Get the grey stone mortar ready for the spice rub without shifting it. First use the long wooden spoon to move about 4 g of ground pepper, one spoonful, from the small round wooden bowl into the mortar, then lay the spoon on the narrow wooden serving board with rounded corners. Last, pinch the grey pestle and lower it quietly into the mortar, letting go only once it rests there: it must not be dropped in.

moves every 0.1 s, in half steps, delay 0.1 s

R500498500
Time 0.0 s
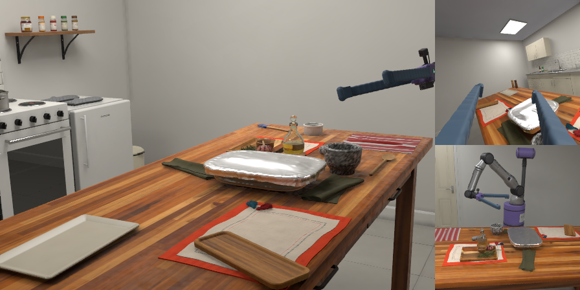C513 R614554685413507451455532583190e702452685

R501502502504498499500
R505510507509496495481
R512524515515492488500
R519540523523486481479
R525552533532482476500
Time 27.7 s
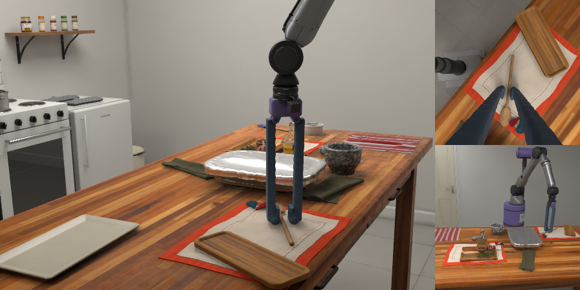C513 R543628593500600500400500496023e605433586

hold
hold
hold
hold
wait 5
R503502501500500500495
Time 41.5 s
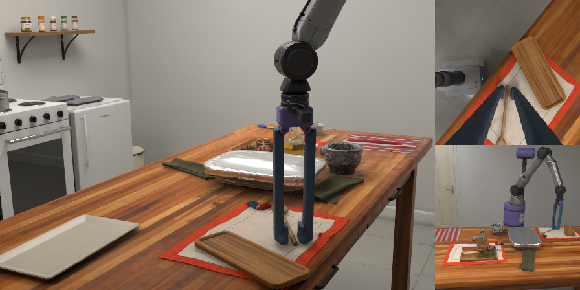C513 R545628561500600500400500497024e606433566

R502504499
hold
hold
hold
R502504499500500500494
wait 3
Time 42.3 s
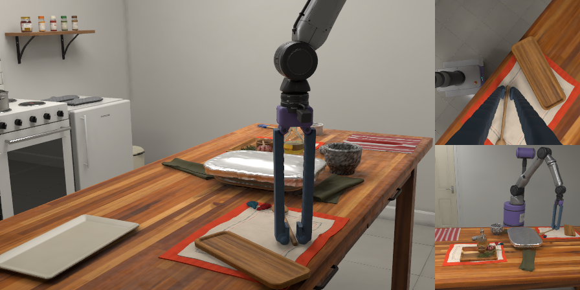C513 R544628561500600500400500497019e606433566

R503504501500500500491
R503504501500500500491
R503504501500500500495
R503504501500500500495
hold
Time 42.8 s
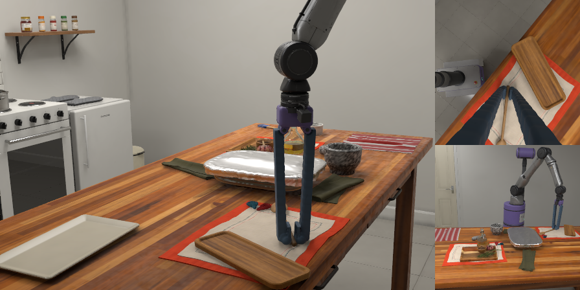C513 R544628561500600500400500497008e606433566

hold
hold
hold
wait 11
R502502499500500500503
R502500499
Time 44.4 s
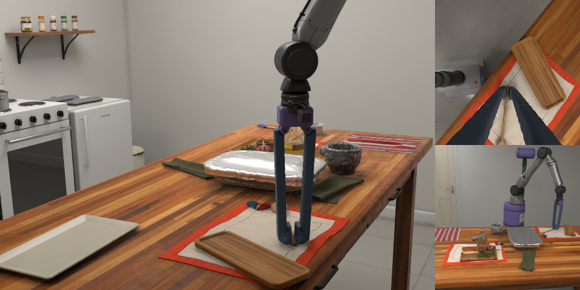C513 R545628561500600500400500497008e606433566

R502498499
R502496499
hold
R503496501
hold
hold
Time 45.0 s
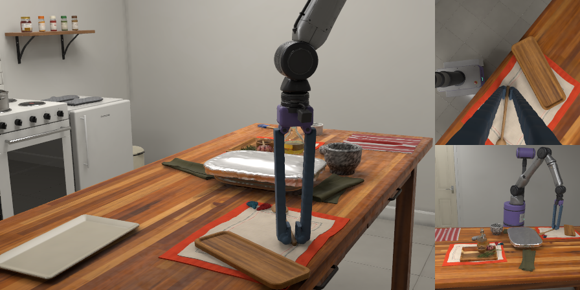C513 R545627561500600500400500497011e606432566

hold
hold
hold
R500496500
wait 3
R506496500500498500500
R513496500500496500500
R522496501500494500500
R531498504500492500500
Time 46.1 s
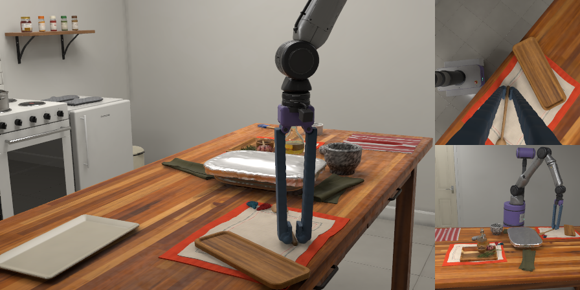C513 R546627561500600500400500495011e607432566

R537498503500492500500
R540498505500490500500
R540498505500490500500
R541496506500490500500
R541496506499488498500
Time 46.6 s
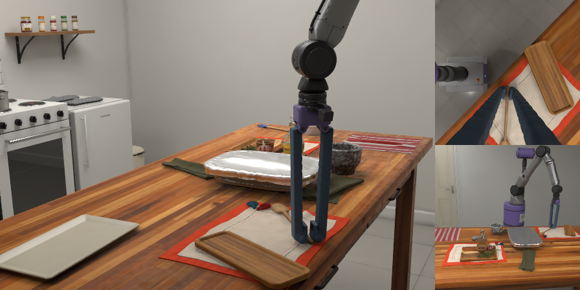C513 R555627561499600500401499487011e611428567

R541498508499490498500
R539498509501490497500
R539498509502490499500
R539498509500490500500
R540498511499490498500
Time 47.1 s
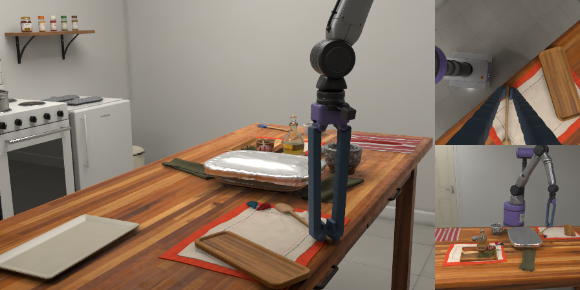C513 R565627563499600500403499477011e616425568

R541498513499488498500
R538498512501488497500
R537498514501490497500
R539500513502490499500
R535498513500490500500
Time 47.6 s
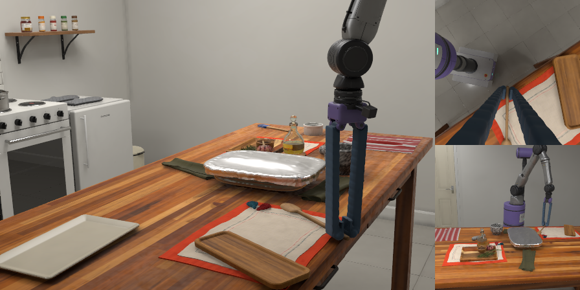C513 R577627567500600500406500466011e620422570

R530496512499492498500
R523498511501494497500
R515500505
hold
R503498501500500500500
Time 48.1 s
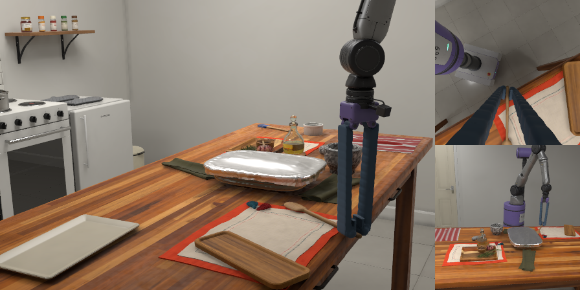C513 R584627569500600500408500460011e623420571

hold
hold
R501498502500500500508
hold
R502498499
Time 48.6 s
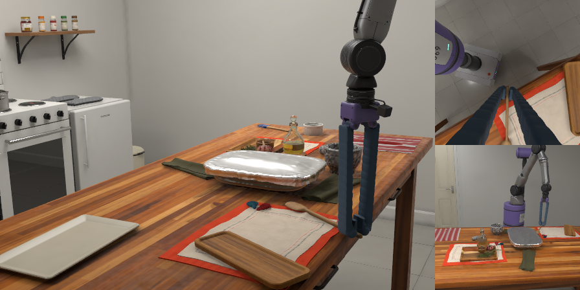C513 R584627570500600500409500460013e623420571

hold
hold
R502496499500496500500
R502496499500492500500
R503498497500488500500
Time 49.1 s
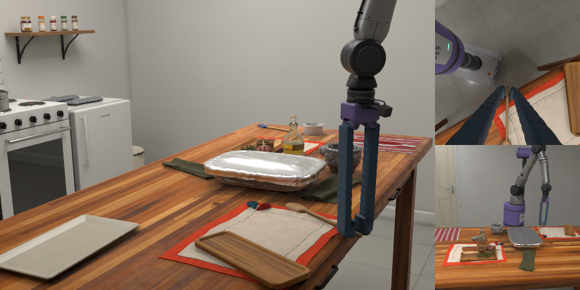C513 R584627569500600500409500459019e623420571

R502500495500486500500
R501504497500488500500
R502506499
R502506499
R502504499
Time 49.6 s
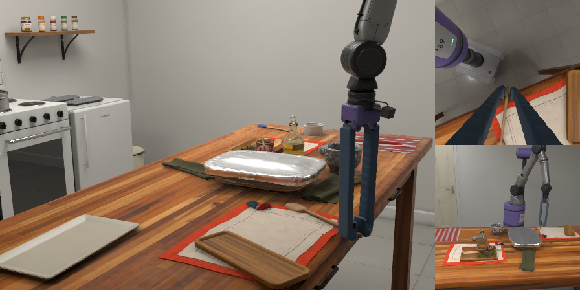C513 R584628569500600500413500450019e622421571

hold
hold
R502504499499500498481
hold
hold
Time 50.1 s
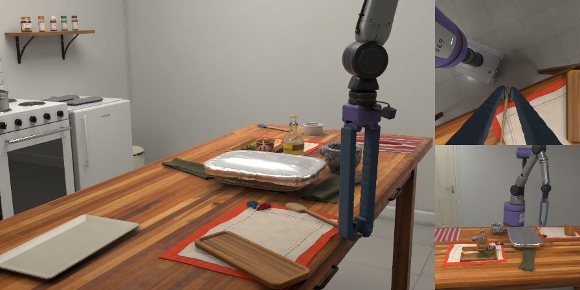C513 R584628569499600500413499450019e622421571

hold
hold
hold
hold
hold
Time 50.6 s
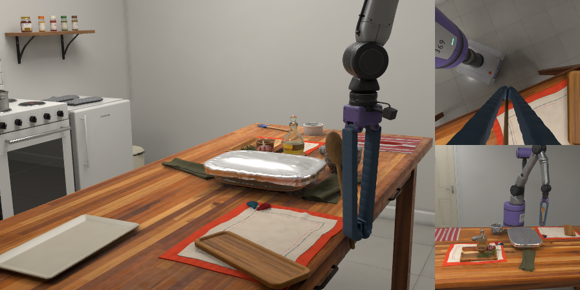C513 R585629568500600500413500450000e622421570

hold
hold
R494500502497498499500
R494500502497498497500
hold
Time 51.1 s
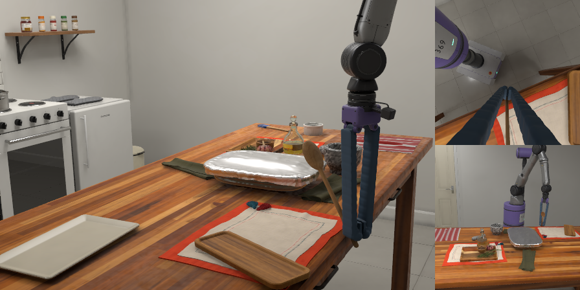C513 R585629568501600500413501450000e621422571

R492500503500500500500
hold
hold
R500498500500500500500
hold
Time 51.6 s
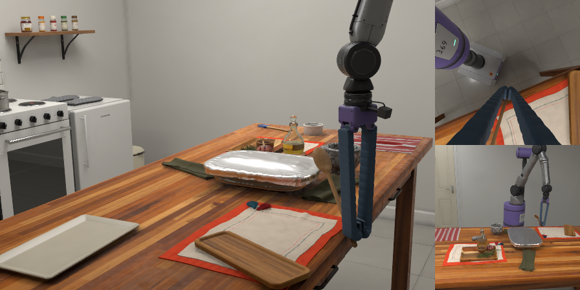C513 R585629568503600499414502450000e621422571

hold
hold
hold
hold
hold
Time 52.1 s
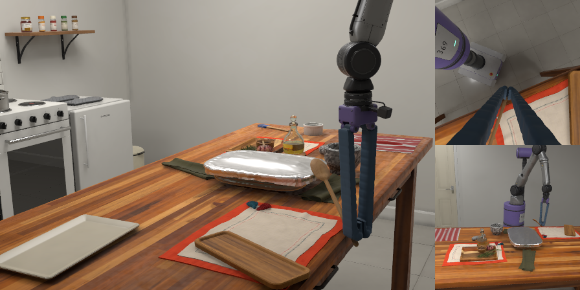C513 R585629568503600499414502450000e621422571

R498496501
R498494501
R499492503
R499492503
R498492501
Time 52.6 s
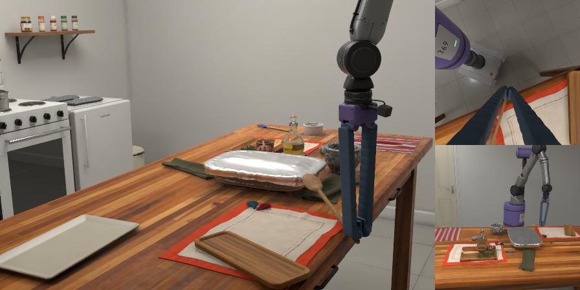C513 R585628568503600499414502450000e622421571

R500494500
R500494500
R502494499
R502492499
R501492502500502500500
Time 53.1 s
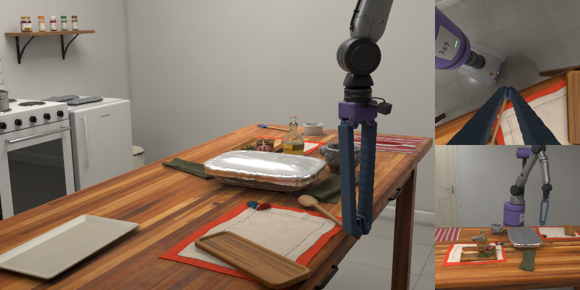C513 R585626568503600499414502450000e623420571

R501490502501504502500
R500490500501506504507
R502490499501506504500
R500490500501504504518
R500492500501504502500
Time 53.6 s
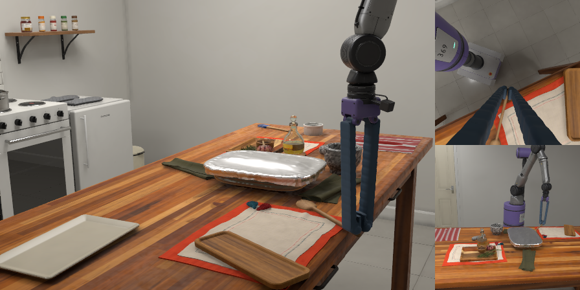C513 R585624569501600500411501454009e626419571

R502496499501502502506
hold
hold
hold
R499498504500504500500
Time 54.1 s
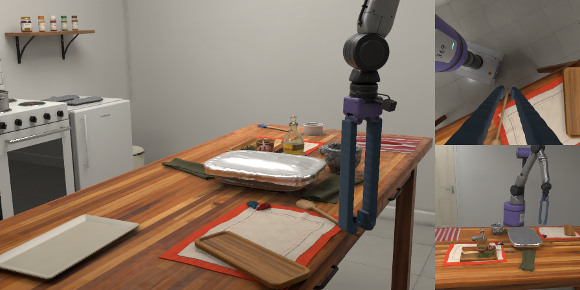C513 R585624568499600500411500455026e627418571

R496502508500508500496
R495506510500512500500
R496510512500512500500
R500510511
R505510509500500500500
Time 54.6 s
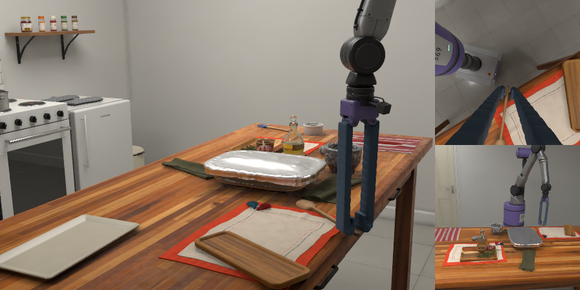C513 R584626571500600500407500462022e625419572

R515506512500492500500
R521502516500488500497
R524498519500486500500
R525498521500486500500
R525500523500484500500
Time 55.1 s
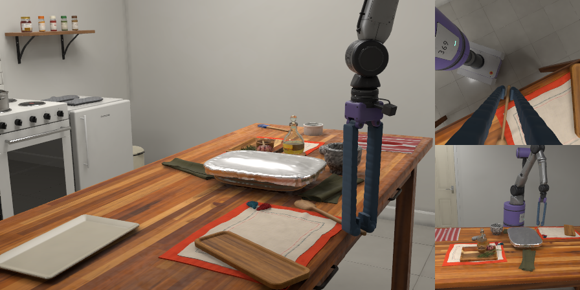C513 R588628575500600500411500454019e624420575

R523498521501484502500
R523498521502486499500
R521498522502486499500
R518500519502486499500
R514498516502488499500
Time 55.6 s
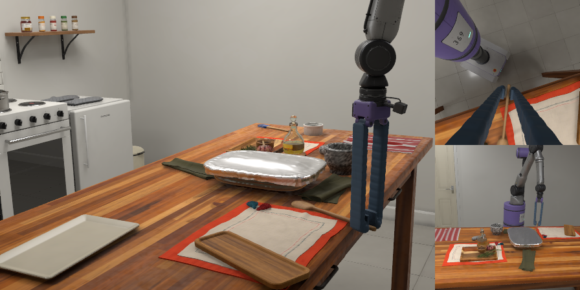C513 R594628581499600499419499442019e626419579

hold
R501498502500498500500
hold
R500498500
hold
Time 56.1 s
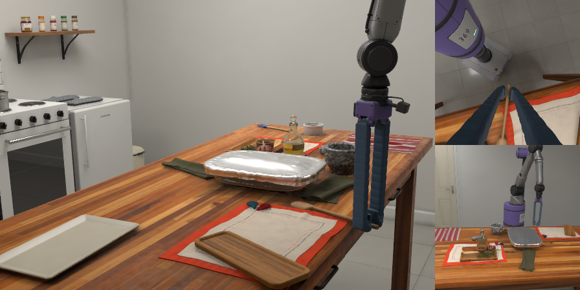C513 R595628582499600500422499438019e627418580

hold
R500500500
R499502498
R497504499
R497502499
R500500500
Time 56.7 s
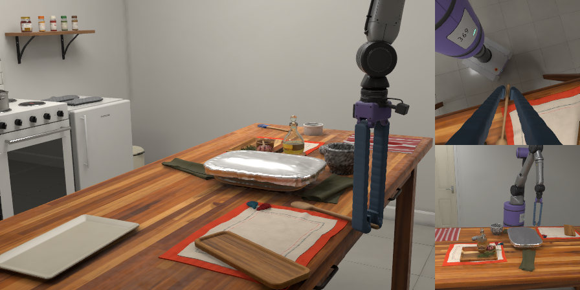C513 R595629582499600500421499438019e625419580

hold
hold
R500496500500500500490
hold
hold
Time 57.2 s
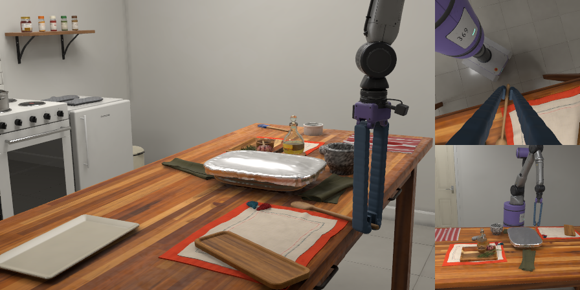C513 R595629582499600500421499438011e625419580

hold
hold
R502498499500500500497
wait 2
R500494500
R500488500
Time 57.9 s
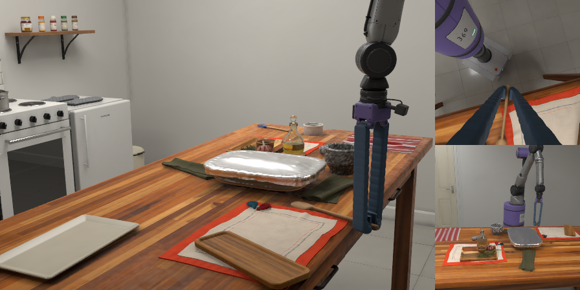C513 R595629582500600500421499438010e625419580

R499482496
R496476495
R493472488
R489470483
R489472481
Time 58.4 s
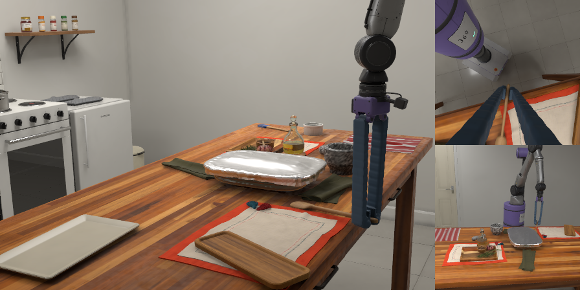C513 R594625580500600500421499438010e630417578

R490476484
R492484490
hold
hold
R500496500
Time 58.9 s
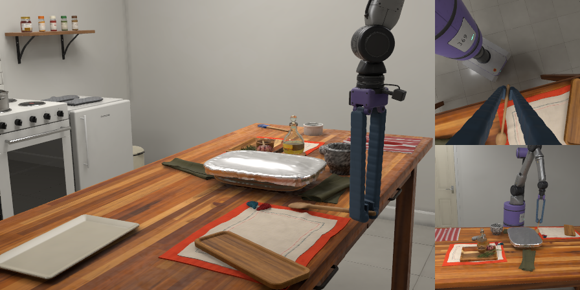C513 R591620577500600500421500438010e634415576

hold
hold
R494498496500502500500
R483494489499508498500
R470490481497516499500
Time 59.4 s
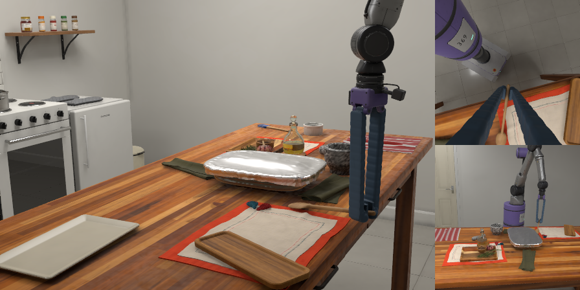C513 R591620576500600500421500439010e634415576

R459488477495522498500
R447484472495526498500
R438484471493528498500
R437486472494530500500
R436488477494530500500
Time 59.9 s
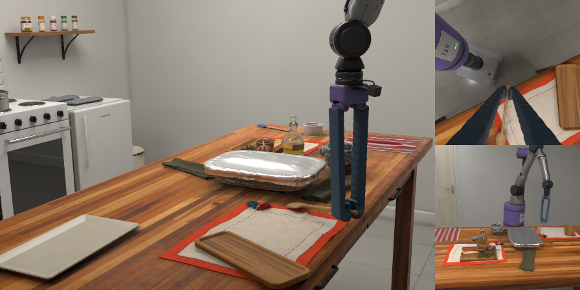C513 R578617570502600496410500457010e629417574

R435490479496530501500
R432494484496532501500
R433496486499530503500
R433496491499530503500
R431496493499530503500
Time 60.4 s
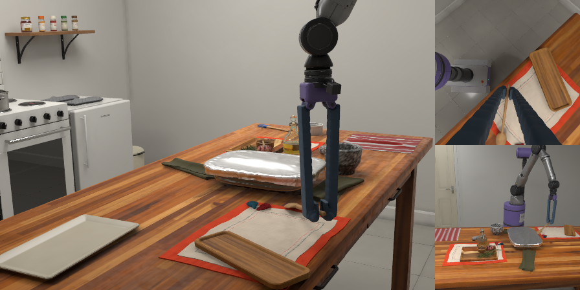C513 R559615565502600494401501485010e621422573

R430498496499530504500
R427498497499530504500
R427498497501532502500
R425502500501532502500
R425504500503530503500
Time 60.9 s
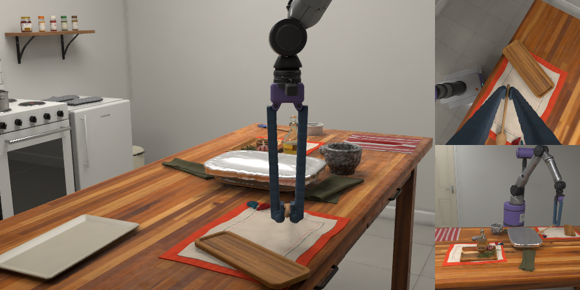C513 R539615563500600494401501516010e611429572

R427504503505528502500
R430506507505528502500
R438510510505526502500
R450508510505522502500
R466508506504516501500
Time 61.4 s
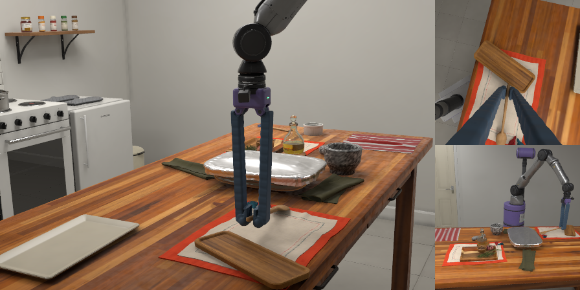C513 R519618565500600498409501542010e599439570

R480512503504508501500
R492512501506504500500
R500510500
R502506499504500501500
R502502499
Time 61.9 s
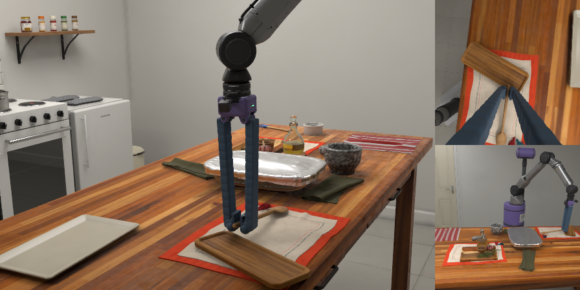C513 R513622565502600502413501550010e593444568

hold
hold
hold
hold
hold
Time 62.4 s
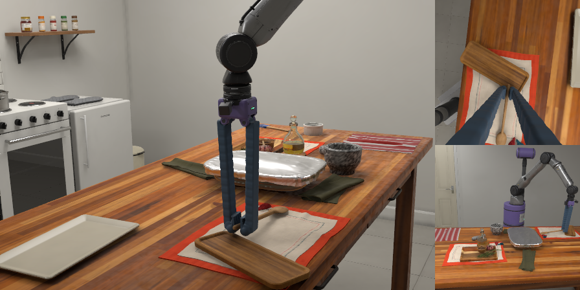C513 R513623565502600504413500550010e593445567

R503498501500500500504
hold
hold
hold
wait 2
R500498500500500500503
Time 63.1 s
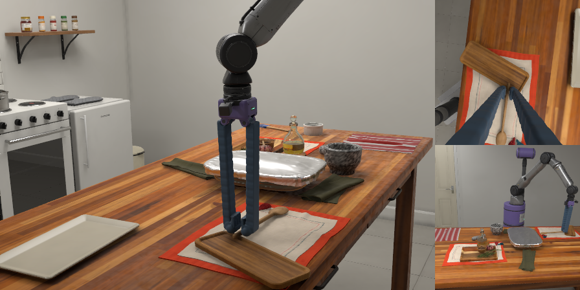C513 R514623565502600504413500550015e592445567

R503496501
R503492501500500500506
R505484509
R511480517498500501507
R522484537495500504500
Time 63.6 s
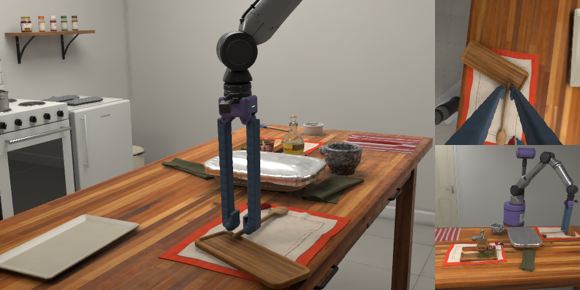C513 R514621567502600504413500550029e593444568

R533490556493500505500
R540494568492500503500
R539498571492502503500
R541500570494502502500
R539498567495500504500
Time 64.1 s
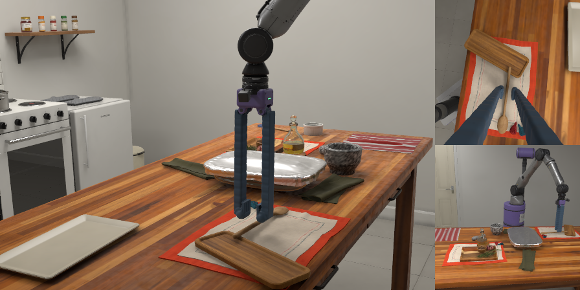C513 R523620583498600497414500551031e600437580

R529498549497500503500
R519498534
R510498516
hold
R502496499500500500500
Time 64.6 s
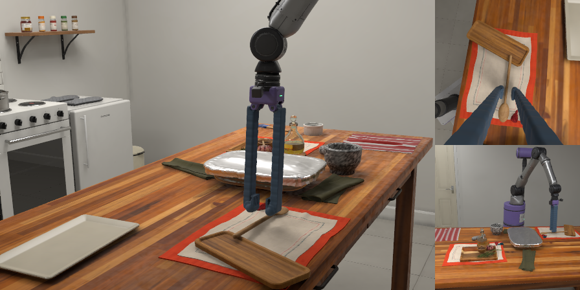C513 R529620593496600494414499551031e605434589

hold
hold
R504506499500500500497
R506516498500500500492
R504522499
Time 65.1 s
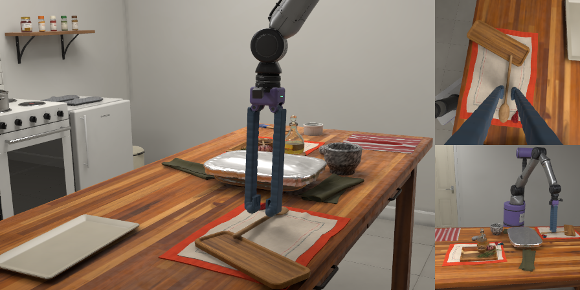C513 R529622593496600494414500550023e605434589

R501520497
R502516499
R502510499
hold
hold
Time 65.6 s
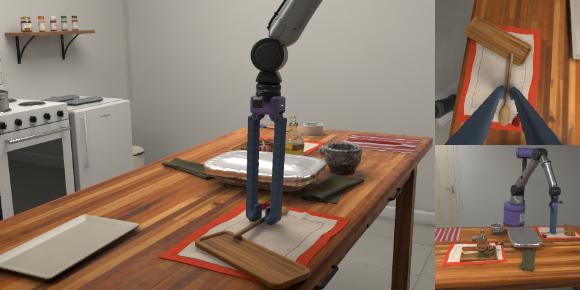C513 R529627592496600494414500550023e601437589

hold
R503498501500500500485
hold
hold
hold
hold
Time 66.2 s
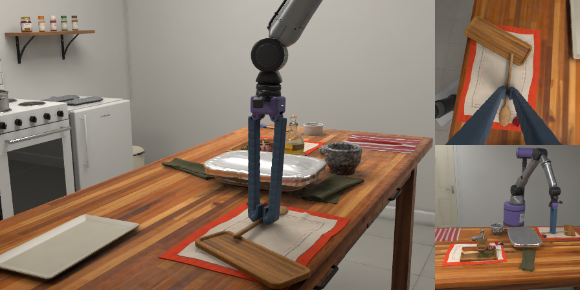C513 R530627592496600494414500550010e601437589

hold
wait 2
R500494500
R500490500
R502480499
R501470497
